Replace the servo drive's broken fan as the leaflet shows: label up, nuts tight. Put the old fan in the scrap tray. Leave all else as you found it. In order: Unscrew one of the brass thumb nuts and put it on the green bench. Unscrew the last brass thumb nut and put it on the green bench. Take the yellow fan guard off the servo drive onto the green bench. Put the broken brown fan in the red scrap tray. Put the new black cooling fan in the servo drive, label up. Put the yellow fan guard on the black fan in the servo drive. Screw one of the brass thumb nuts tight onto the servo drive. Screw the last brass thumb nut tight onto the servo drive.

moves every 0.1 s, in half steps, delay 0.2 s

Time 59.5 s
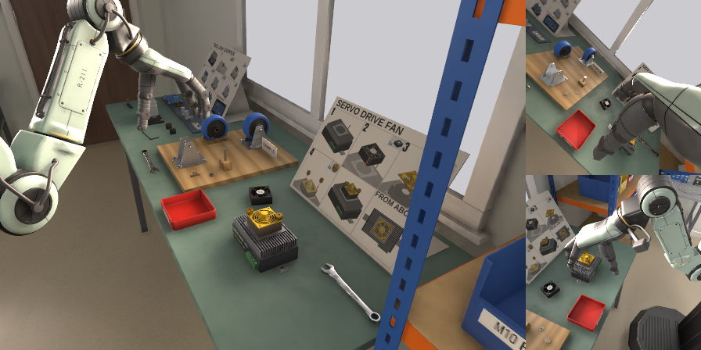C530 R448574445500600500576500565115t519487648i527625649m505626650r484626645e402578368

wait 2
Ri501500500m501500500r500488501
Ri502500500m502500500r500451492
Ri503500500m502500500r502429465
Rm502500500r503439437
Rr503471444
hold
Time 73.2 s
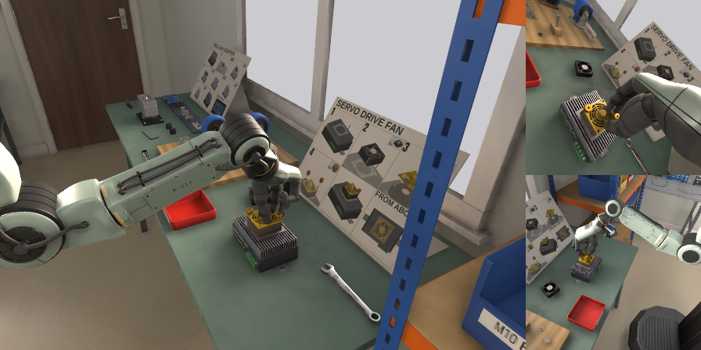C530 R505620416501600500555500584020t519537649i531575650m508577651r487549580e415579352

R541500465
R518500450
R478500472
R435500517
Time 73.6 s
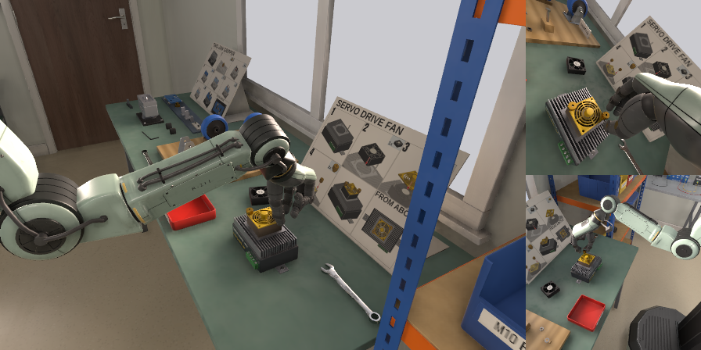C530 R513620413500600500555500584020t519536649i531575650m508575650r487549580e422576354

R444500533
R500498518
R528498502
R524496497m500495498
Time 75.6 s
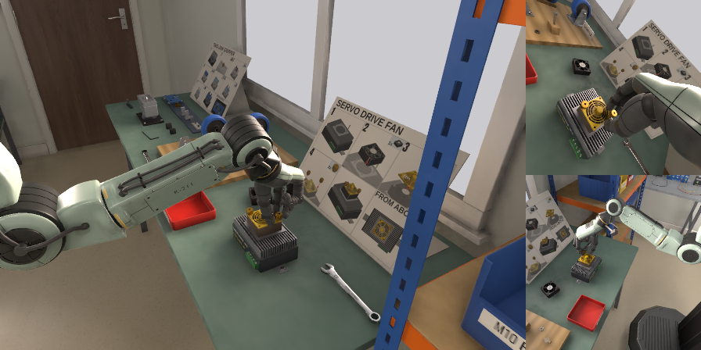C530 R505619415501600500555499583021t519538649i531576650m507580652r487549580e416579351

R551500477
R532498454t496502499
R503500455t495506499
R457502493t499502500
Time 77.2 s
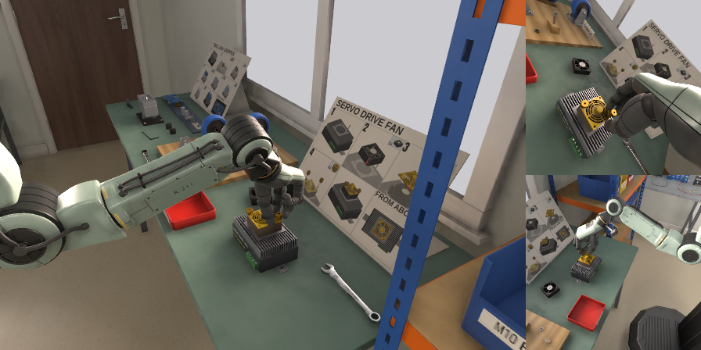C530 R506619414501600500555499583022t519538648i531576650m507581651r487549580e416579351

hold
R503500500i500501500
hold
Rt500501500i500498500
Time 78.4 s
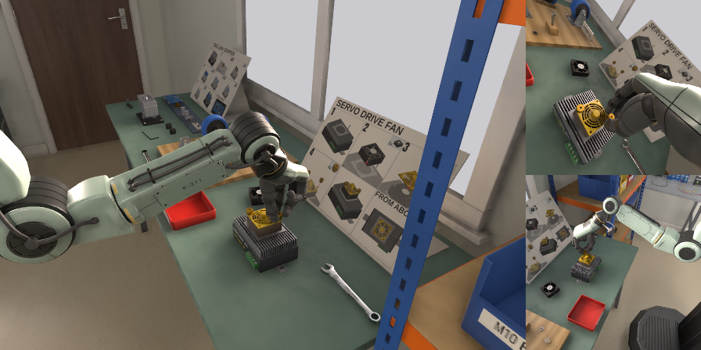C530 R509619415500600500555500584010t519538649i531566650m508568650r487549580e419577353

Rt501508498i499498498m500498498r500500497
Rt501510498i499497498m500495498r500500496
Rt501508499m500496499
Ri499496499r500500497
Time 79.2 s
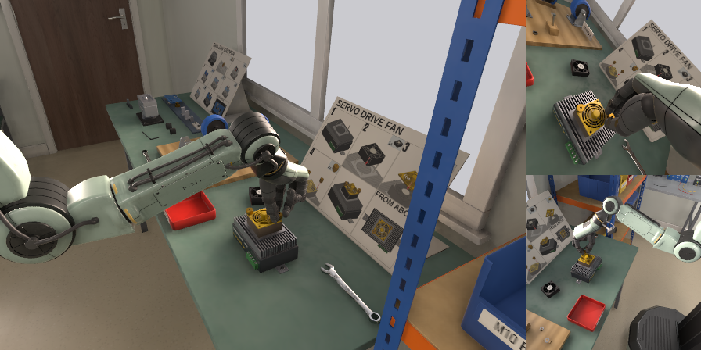C530 R509619415500600500555500584006t520541649i531565650m508568650r487549574e419577353

hold
Rr500501497
R500496500
R500494500
R500492500500492500500r500501498
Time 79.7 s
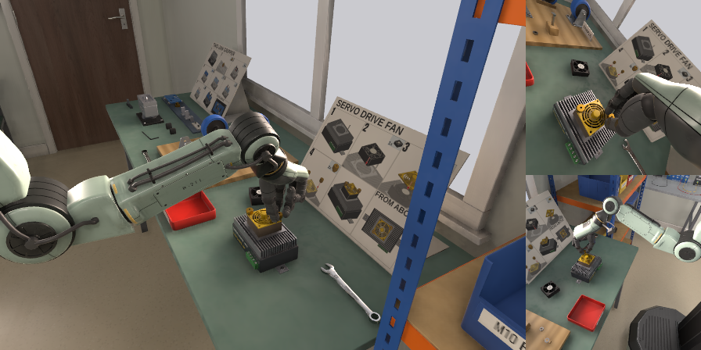C530 R509619415500600500555500584006t519541648i531565650m508568649r487550570e419577353

R500492500500484500500t500508498m500495498
R502494499500482500500t501509498r500501499
R502498499500482500500t501510497i499497499m500495498
R500502500500482500500t500504499i500499500m500498499r500500501
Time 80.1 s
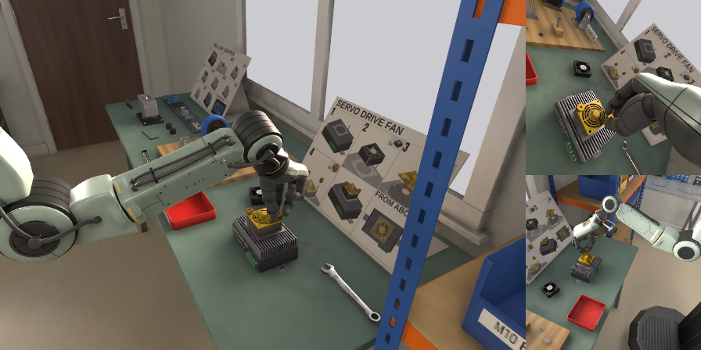C530 R509618415500600500548500588004t520542648i530563649m508566649r486551567e421577353

R500500500501484502500t499502499m500497499r500499502
R500490500t500503500m500498500r500499503
R500480497498498501500t500504499i500498499m500498499
R504474483500502500500t501504499m500498499r500501500
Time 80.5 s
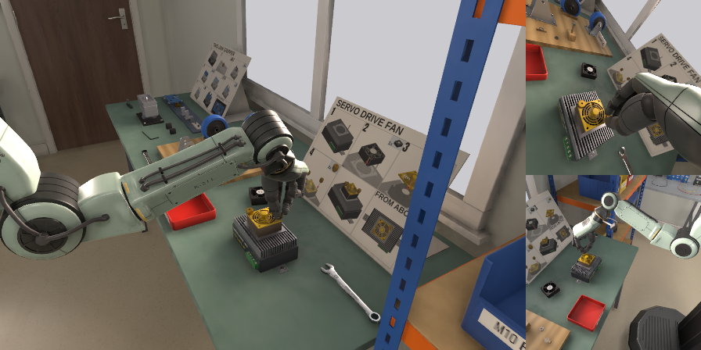C530 R509617415501600500537499593000t520545647i530563649m508566649r486551568e424576354

R511474467500506500500t501505498i499497499m500497499r500501498
R497506508500498500500
R491518526r500500498
hold
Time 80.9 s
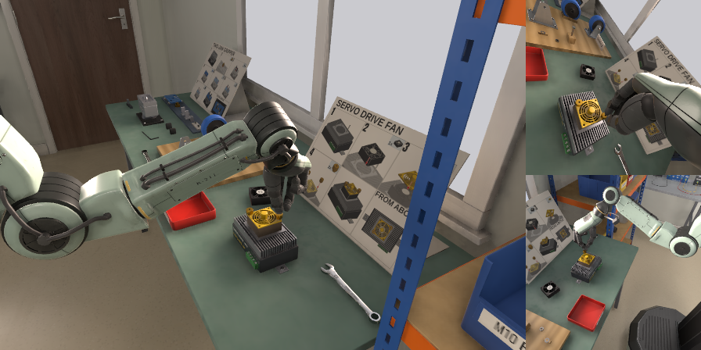C530 R510612411501600500539499592000t520549647i530561649m508562648r486551569e425575353

Ri500497499
hold
R500498497500502500500t499493502i501509501m500508502r500498509
R500500500500504500500t499490502i501512501m500512502
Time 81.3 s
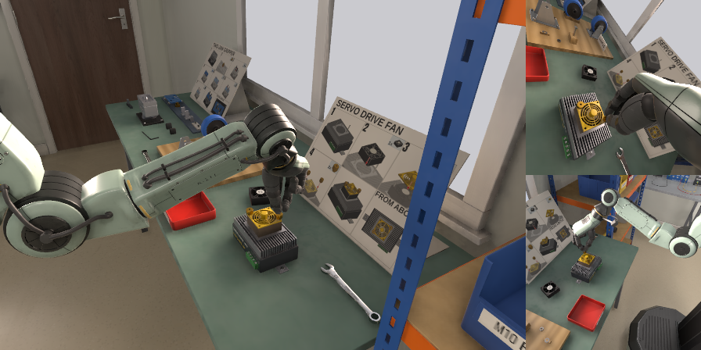C530 R509614415500600500536500593000t520549646i530561649m508562648r486551568e424575354

R500500503500508500500t500489502i501513501m500512501
R498500501500512500500t500493501i500508501r500499506
R499500498500514500500r500499504
R499498498500516500500
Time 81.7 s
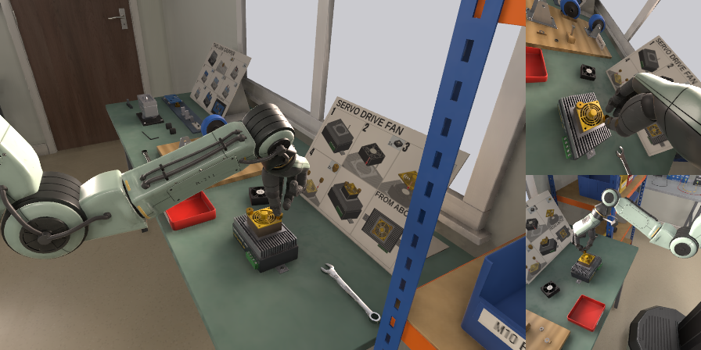C530 R509614415500600500540500592012t519540648i531572650m508572650r487549576e424576354

R500498500500516500500
R500504500500516500500
R500510500500512500500
R500518500
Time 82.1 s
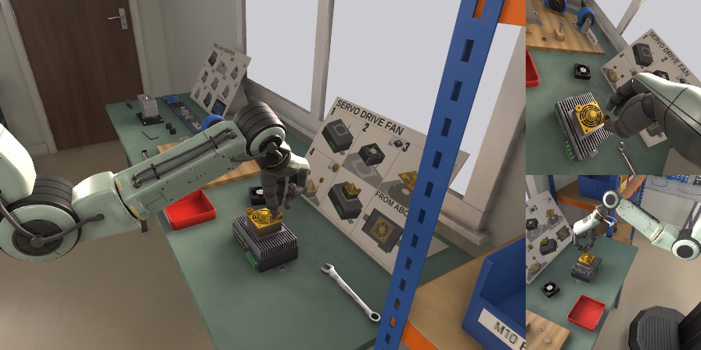C530 R509614414500600500550500587018t519537649i531575650m508575649r487548580e421577353

R500522500500502500500
R500518500
R500510500
hold
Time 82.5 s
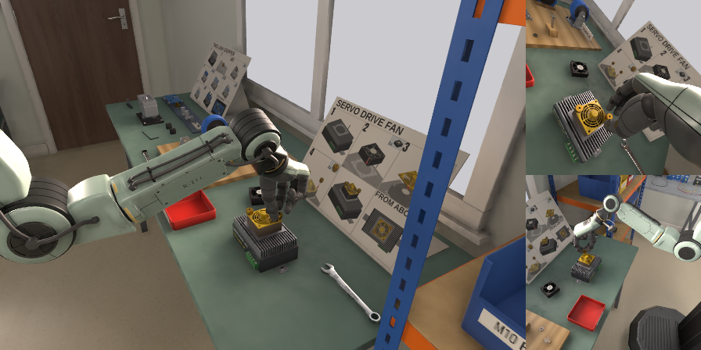C530 R509617414500600500555500583018t519537649i531575650m508575649r487548580e419577353

R500500500
hold
hold
R494502518
R495504531
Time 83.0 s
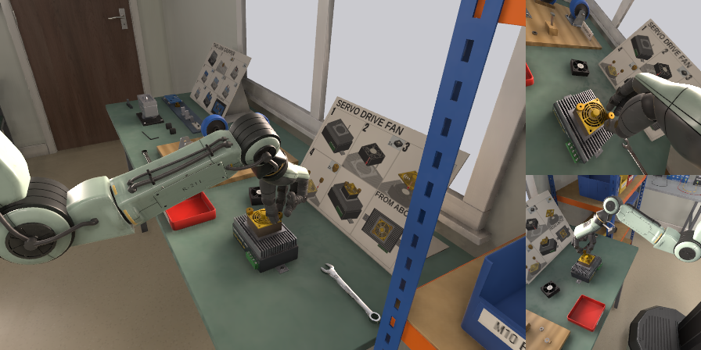C530 R509619414500600500555500583018t519537649i531575650m508575649r487548580e419577353

R516504510
R535502480
R529500457500500500500
R505498454t497506499
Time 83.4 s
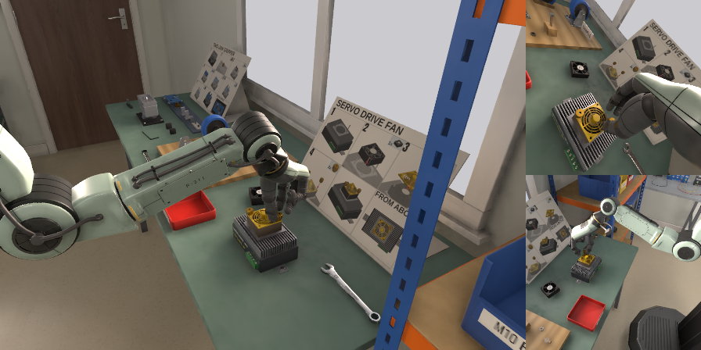C530 R510620417500600500555500583023t522533650i531575650m508575649r487548580e420577354

R458500489t499502500
R430500532
R460502545t500499500i500493498
R509502540
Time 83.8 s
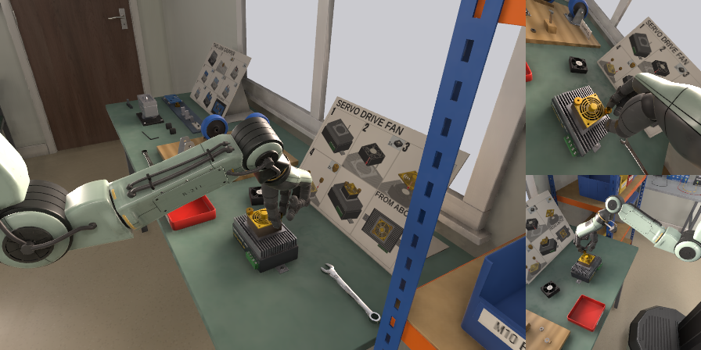C530 R507619413501600500556499583021t519538649i531578651m507578650r487548580e416579351

R546502507i500499500
R550502478
R530498455
R500498455t496506499
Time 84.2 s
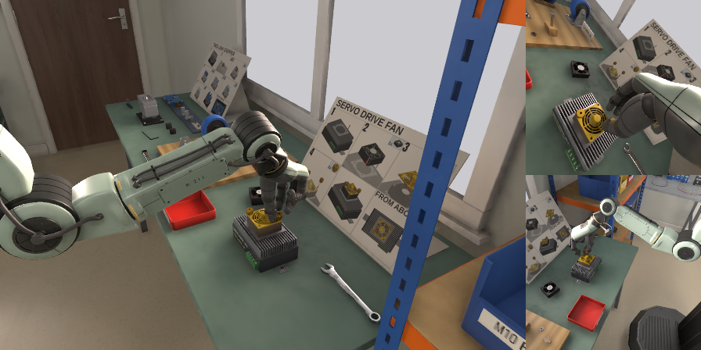C530 R512620416499600500555501583024t522532650i531575650m508575649r487548580e422576354

R455500491t500502500
R431500533
R463504546i499493498
R509504540
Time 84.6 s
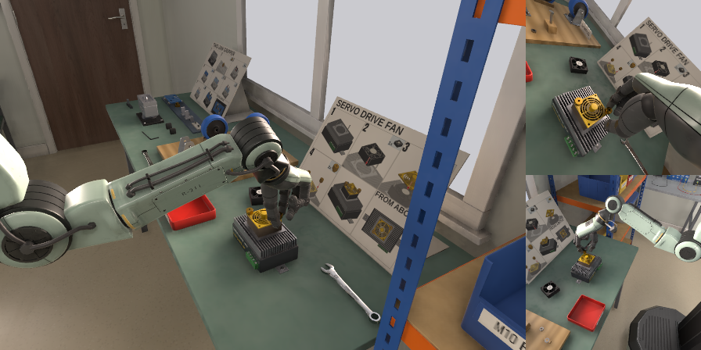C530 R508619412500600500555500583021t519537649i531579651m507576649r487548580e418578352

R546500507m501497500
R550500478i500501500
R530498455t496502499
R502498453t494506498
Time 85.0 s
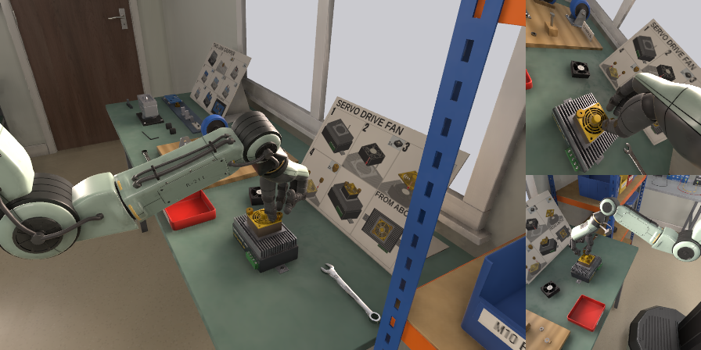C530 R510620417499600500555501583022t525533650i530575650m508575650r487548580e420577354

R457500490t498502499
R431500531t500500499
R467500529t501499501i500493499m500501500
R510498515t501499500i500496499
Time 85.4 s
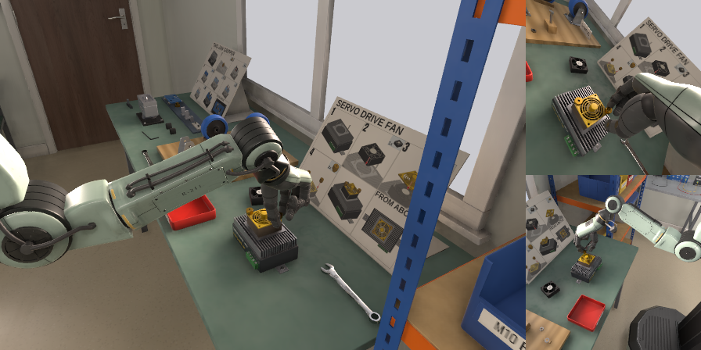C530 R507619413501600500556499583021t519538648i531578650m507578651r487548580e416579351

R525498502i500499500m500494498
hold
hold
R500498500m500500499
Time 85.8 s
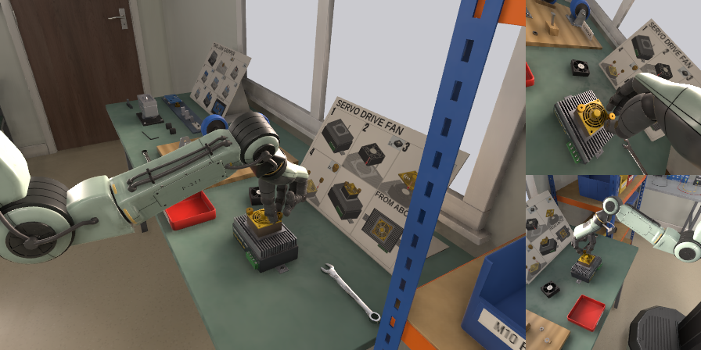C530 R509619415499600500555500583019t520537648i531575650m508575650r487548580e419577353

Rm500501500
Rm500501500
Rt500502500i500496500m500497500
Rt500504500i500495500m500495500
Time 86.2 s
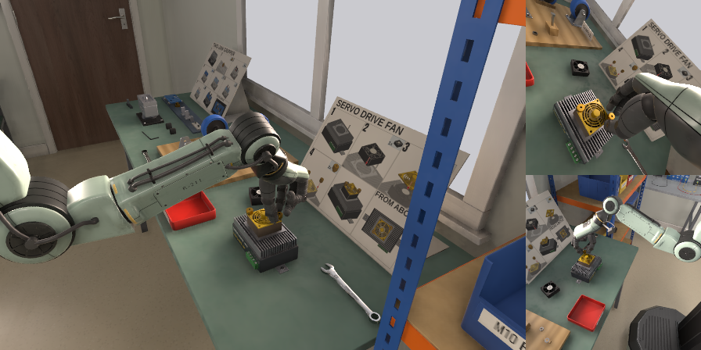C530 R509619415500600500555500583019t520537648i530575650m508575650r487548580e419577353

R501500502i500495500
Rt500503500i500494500m500495500
Rt500501500i500495500m500495500
Rt500499500i500494500m500495500
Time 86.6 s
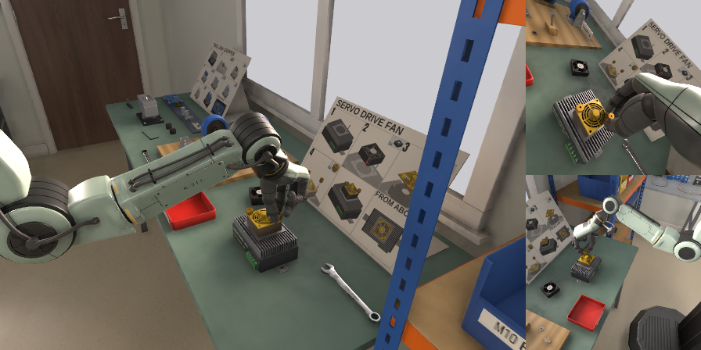C530 R509619415500600500555500583011t520540648i531570650m508571650r487548580e419577353

Ri500499499m500498500
R499502498t500505499i499497499m500499499r500500499
Rt501510498i499496498m500498498r500500497
Rt501513497i499494498m499496498r500500496
Rt501511497m499495498
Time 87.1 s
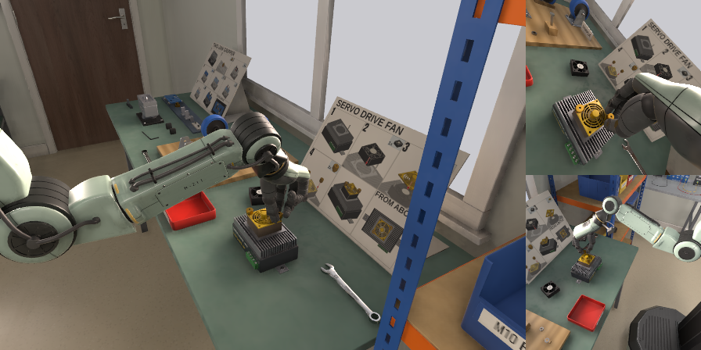C530 R509619415500600500555500583008t520540648i531567650m508568650r487548579e419577353

Ri499493498m499494498r500500496
Rt501510497m500495498
Rr500500497
Rr500501497
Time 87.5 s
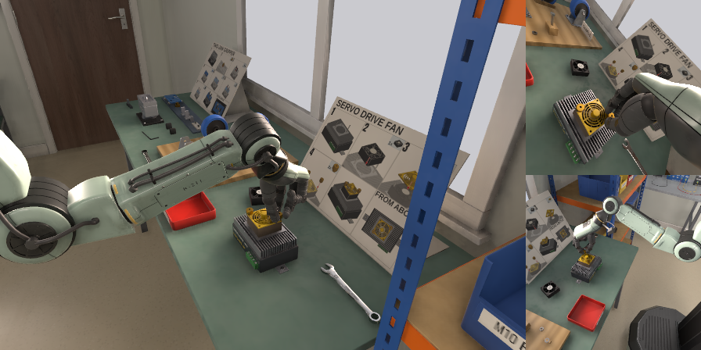C530 R509619415500600500555500583005t520542648i531566650m507566649r487548575e419577353

hold
Rr500501497
hold
Rr500501497
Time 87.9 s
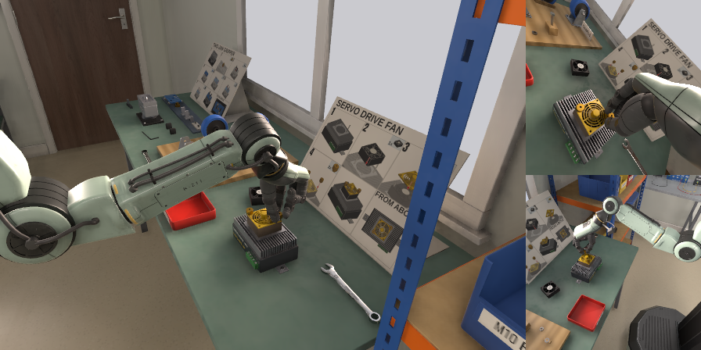C530 R509619415500600500555500583005t520542648i532566650m508566649r487549571e419577353

R500498500
R500494500
R500494500500496500500t501508497i498495498m500496498r500502499
R501492502500488500500t500507498m500497498
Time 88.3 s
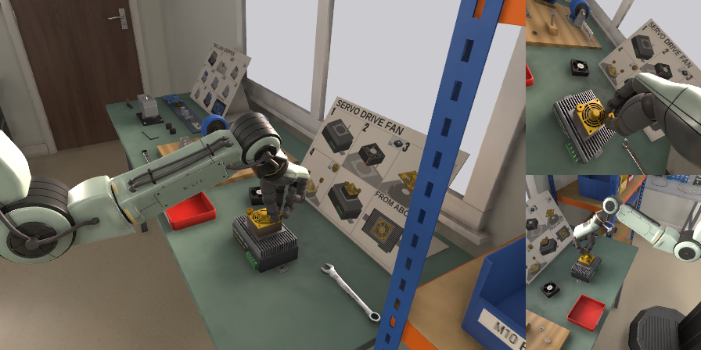C530 R509619415500600500555500583005t520542648i532566650m508567649r487550568e419577353

R500492500500484500500t501509498m500496498
R500492500500482500500t501511497
R499498498500482500500i499494498
R500500500500482500500t500509497i499495498m500497499
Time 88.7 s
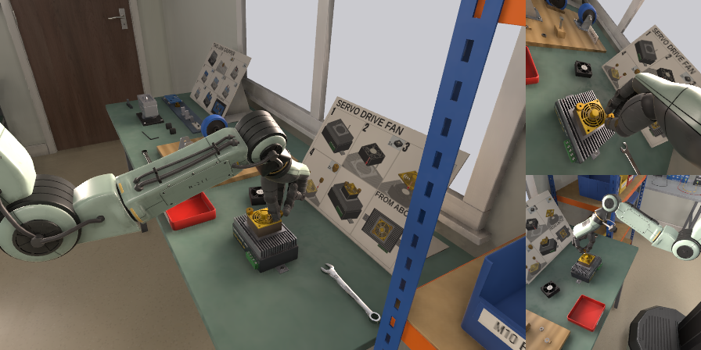C530 R509618415500600500547500588005t520541648i531566650m508566649r487552567e421577353

R500494500500486500500t500507498
R500482500
R502474490
R506470476500504500500i499496499
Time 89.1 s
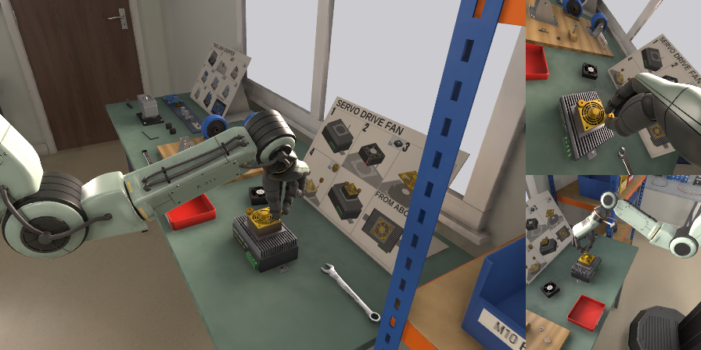C530 R509616415500600500537500593005t520542648i531566650m508567650r487552567e424575354

R514480458500510500500
R521502439500514503500
R527520424500516503500
R528528417500516500500
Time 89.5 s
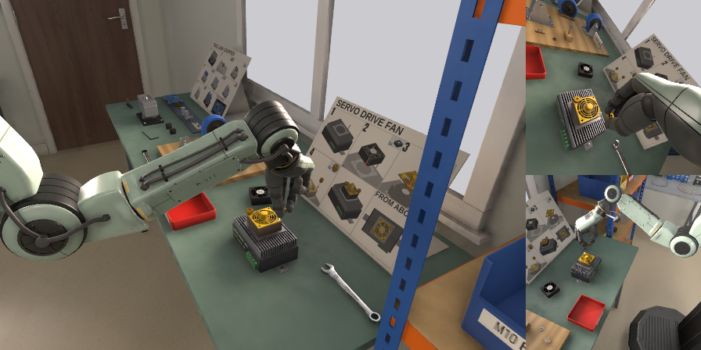C530 R512612406500600500543500590005t520542648i531566650m508566649r487552567e425576351

R525538422499516498500
R523550435499514498500
R516562454500510500500t501509498i498494498
R509566474t501510497m500496498
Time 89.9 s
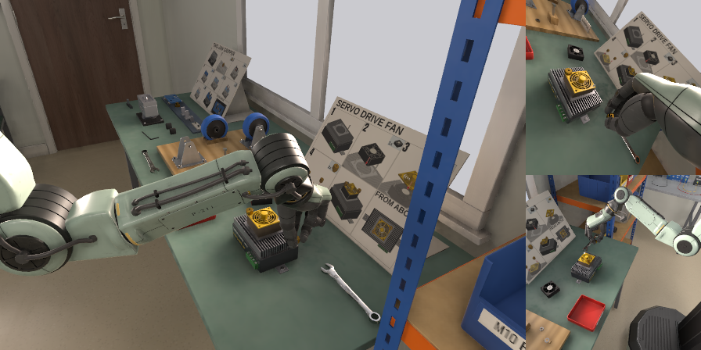C530 R517619391500600500552500585005t520542648i531566650m508566649r487552567e423577347

R504564489497502500500
R500556497
R497546500
R499536498
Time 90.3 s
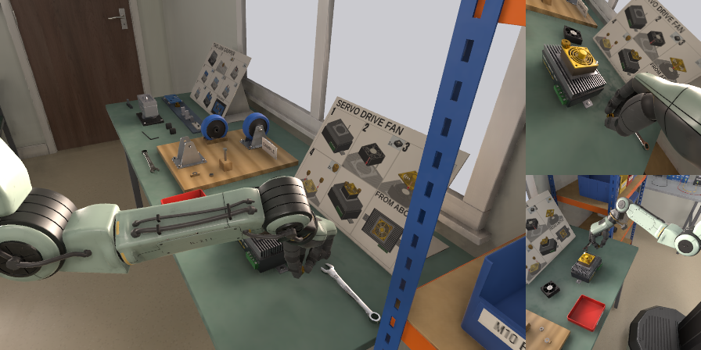C530 R519633385499600500555501584005t520542648i531566650m508566649r487552567e422577345

R500526500
R501516502t500506498i499495498m500498499
R500510500
hold
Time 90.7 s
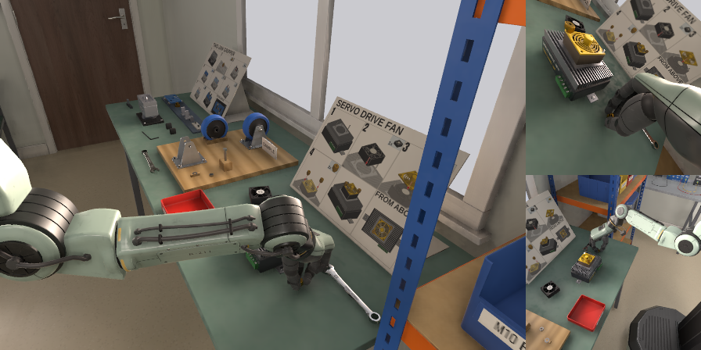C530 R519641385499600500555501584005t520542648i531566650m508566649r487552567e422577345

hold
hold
R498500501t500503499i499498499m500499499
R498502501t500500501i500500501m500499500
Rt500499500i500501500m500501500
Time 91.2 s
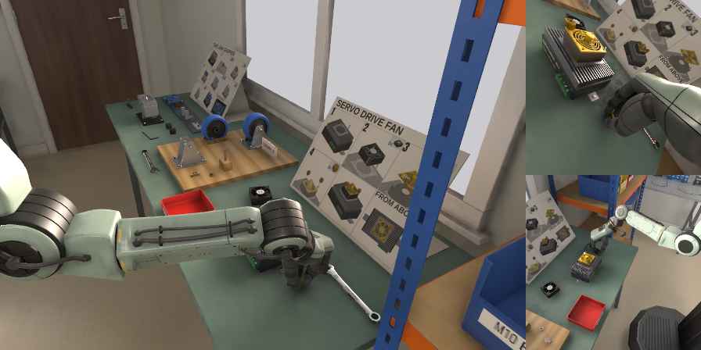C530 R519642385499600500555501583005t520542648i531566650m508566649r487552567e422577345

hold
Rt500499499i500501499m500502500
Ri500502500m500502500
Rt500495500i500506500m500506500r500500501
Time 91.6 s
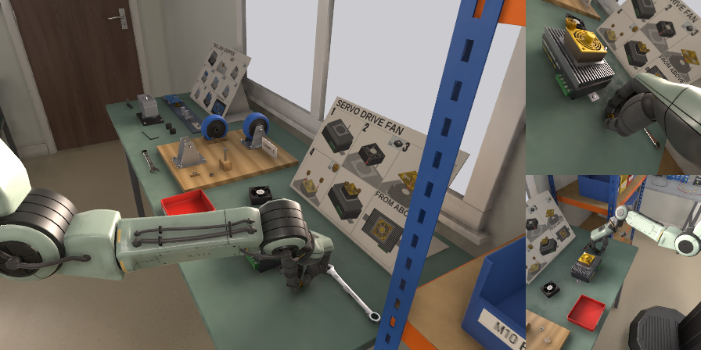C530 R519642385499600500555501583008t520540649i531567650m508567649r487552567e422577345

R500496500t500493500i500510500m500509500r500498505
R500480500t500495501i500508500r500499506
R500462500r500499506
R500440500t500501501r500499506
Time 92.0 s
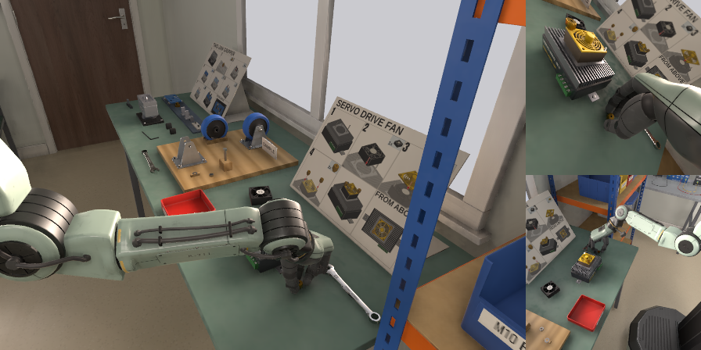C530 R519641385499600500555501584021t520535648i531575650m508575649r487551570e422577345

R498422504500498500500t500502500r500498505
R486414520500490500500r500498505
R472416538500482500500
R458436558500474500500
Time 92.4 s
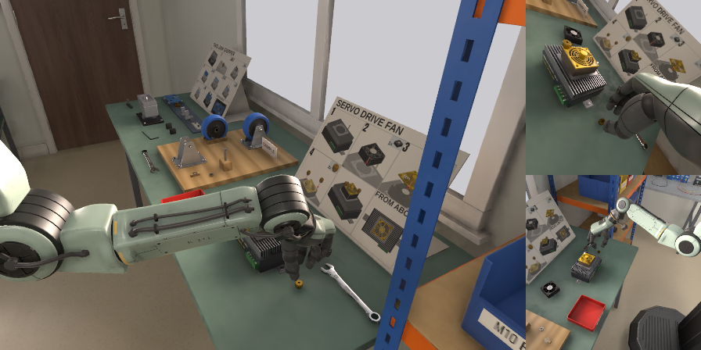C530 R518627386500600500554500584023t520535649i531577650m508577649r487549577e422577345

R445458571500468503500
R439470579500464503500
R439472582501462502500
R439474579501462502500
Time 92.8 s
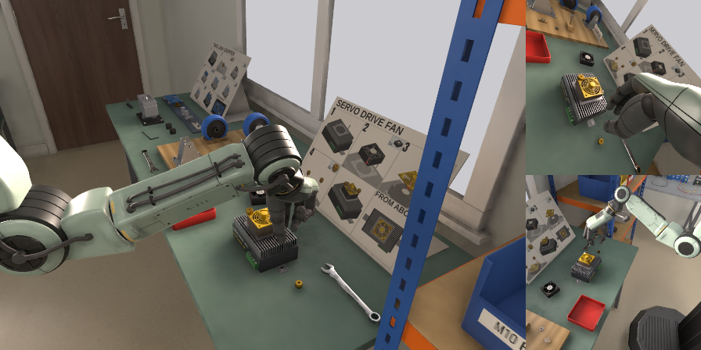C530 R510615397500600500538500592023t520535649i531577650m508577649r487548580e422577348

R441480575501464502500
R452506560500472503500
R469532540500482503500
R484542522501490502500
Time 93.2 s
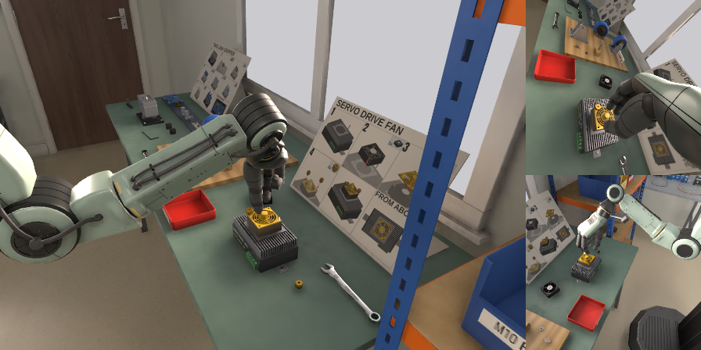C530 R497609414501600500511500599023t520535649i531577650m508577649r487548580e422577353

R495540507
R500530500
R500518500
hold
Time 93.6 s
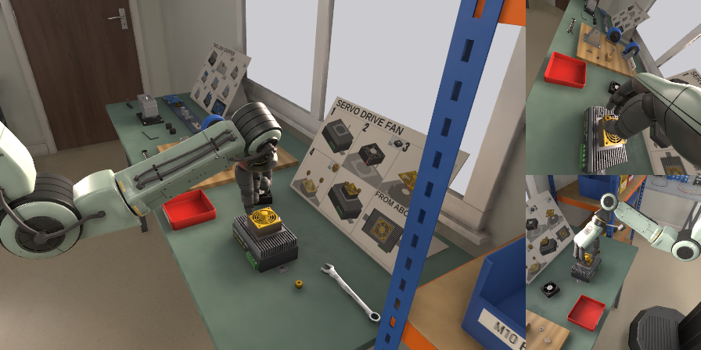C530 R493617420500600499502501600023t520535649i531577650m508577649r487548580e421577354

hold
R500500500
hold
R497500500t500502500i499498500m500499501
R488500511t500503499m500499500
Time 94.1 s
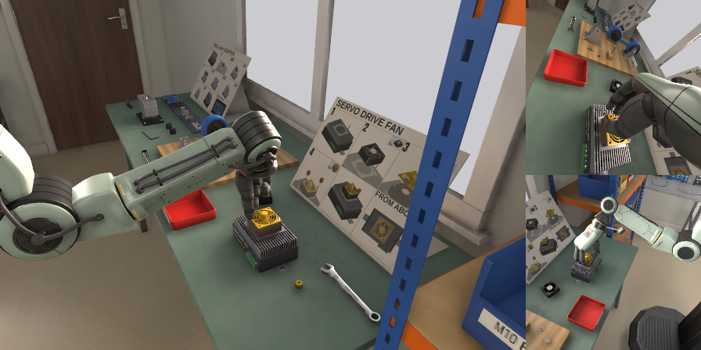C530 R493619420500600500503500600023t520535649i531577650m508577649r487548580e420577354

R483500520t500507498i499496499m500498499r500500498
R507500515t500501500i500499500m500499500r500500501
R541500501r500500501
R550500481t497503500r500500501
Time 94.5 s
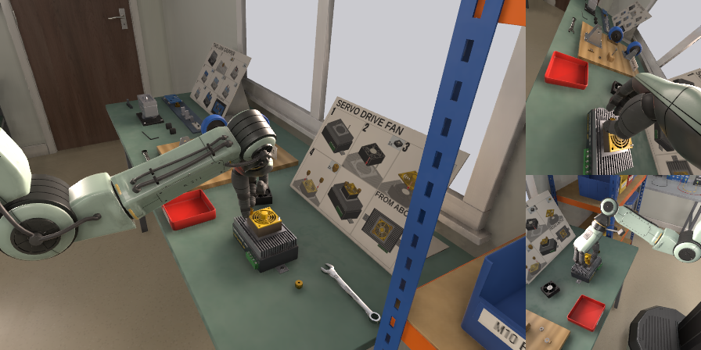C530 R490620422500600500502501600020t520535649i530574650m508576649r487548579e419577354

R528500465t496505499
R468500469t499501500
R424498489
R442500519
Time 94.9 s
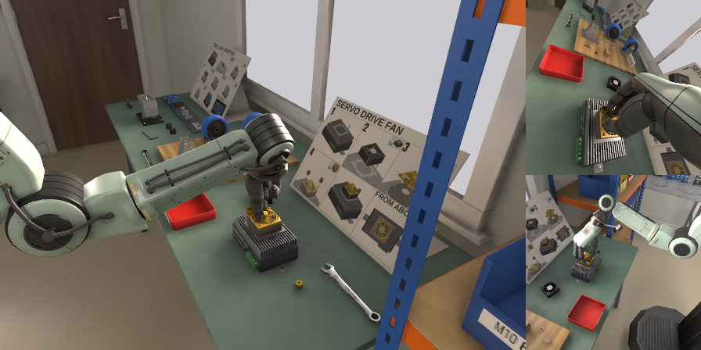C530 R495619418500600500503500600021t519538649i531580651m508576650r487548580e421577353

R489502539m501495499
R538500531
R556502507
R550500478t497502499
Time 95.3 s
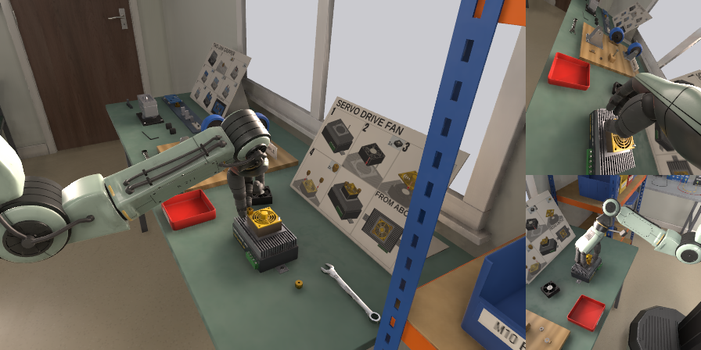C530 R491619423500600499502501600021t523535650i531575650m508575650r487548580e420577355

R525498462t496506498
R465500469t499502500
R424498492
R444502517t500499500i500494498
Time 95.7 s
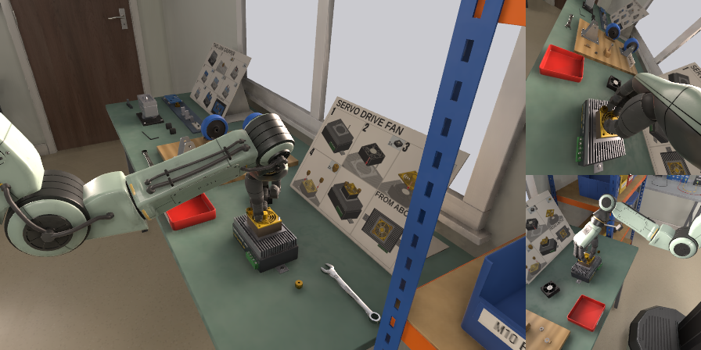C530 R497619418500600500503500600019t519538649i531577651m509575650r487548580e424576355

R490504538
R535500531
R555502508
R550500478
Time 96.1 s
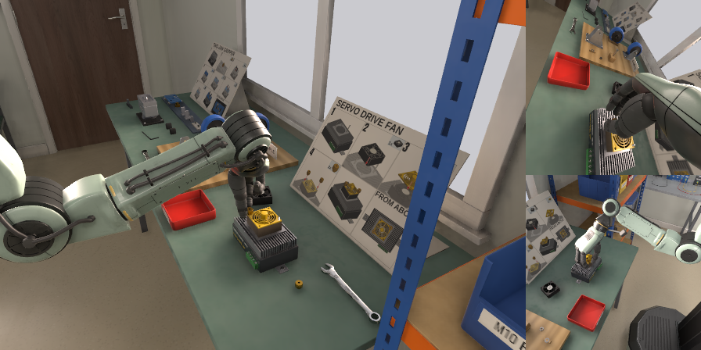C530 R491620423500600499502501600021t522535649i531575650m509575650r487548580e420577355

R524498463t497506499
R465498469t500502500
R423498490
R444502517i500494499
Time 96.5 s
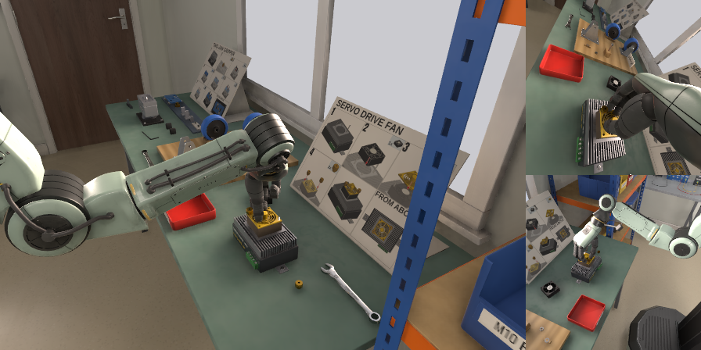C530 R497619418500600500503500600020t519537649i531577650m509575650r487548580e424576355

R490504538
R538500531m500497498
R555502508m500500499
R548500479t496502499
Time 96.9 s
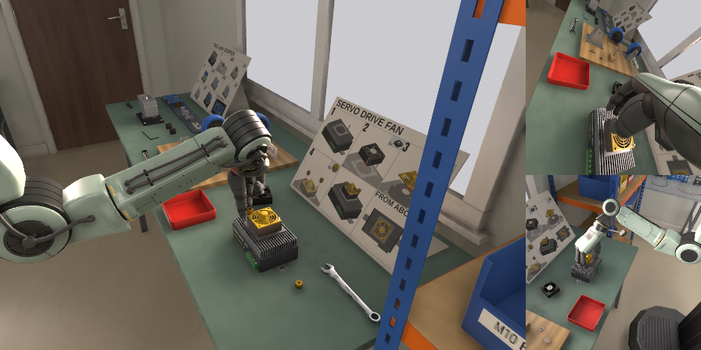C530 R490619422500600500502500600019t520537649i531575650m509575650r487548580e418578354

R524498463t496505498
R465498469t499501499
R423498490
R444502517t500500501
